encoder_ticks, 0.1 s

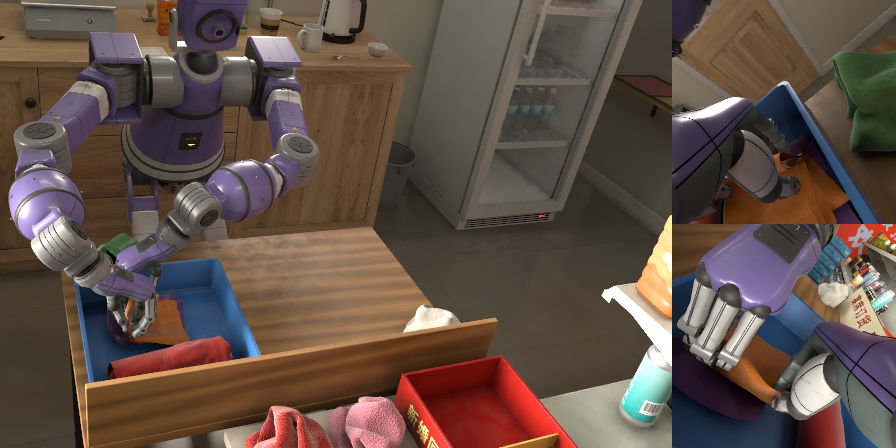R joints 114 37 -83 45 124 -78 -89, 637 -237 59, 9 5 -99, 1 100 5, 0, tips 14 35 125, 19 50 125, 5 49 125, -13 47 121. L joints 111 -4 -84 61 91 -53 -33, 539 -217 48, 10 -5 -99, 1 100 -5, 24, tips 15 -27 124, 21 -66 125, 4 -66 125, -13 -67 122. Torso joints 340. Base. Camera 1634 -404 927, -75 41 -52, 39 91 16
3347,2473,1103,2557,3459,1157,1030,0,14,35,125,19,50,125,5,49,125,-13,47,121,3308,2006,1094,2747,3088,1446,1673,24,15,-27,124,21,-66,125,4,-66,125,-13,-67,122,340,0,0,2048

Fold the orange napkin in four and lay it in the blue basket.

3347,2473,1103,2557,3459,1157,1030,0,17,54,118,20,38,121,5,45,123,-13,47,121,3310,2026,1069,2765,3122,1492,1661,24,15,-27,124,21,-67,125,4,-67,126,-12,-68,122,340,0,0,2048
